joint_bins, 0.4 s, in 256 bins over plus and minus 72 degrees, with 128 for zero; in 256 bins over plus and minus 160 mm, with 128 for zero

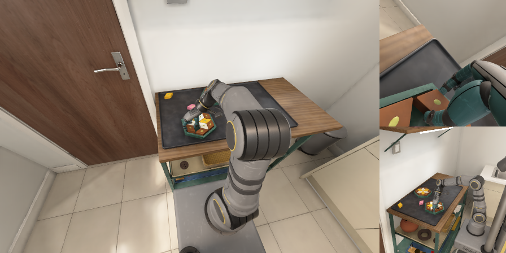R joints -10 9 -18 109 41 75 -115, 405 66 39, 1 1 -100, -4 100 0, 17, tips 13 19 105, 13 60 106, 5 37 56. Torso joints 381. Base. Camera 15 144 528, 62 -12 -77, -19 -98 0

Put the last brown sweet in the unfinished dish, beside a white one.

128 128 128 128 128 127 128 6 128 128 128 128 128 128 128 128 128 128 128 128 128
